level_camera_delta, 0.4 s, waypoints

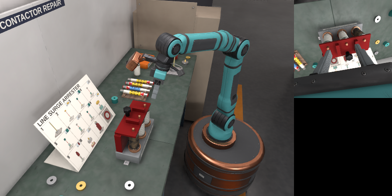R 33 571 804, -23 97 -12, -18 -16 -97, 60. Camera 878, -1 60 80, 100 1 0

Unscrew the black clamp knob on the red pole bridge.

R424518501506513506500
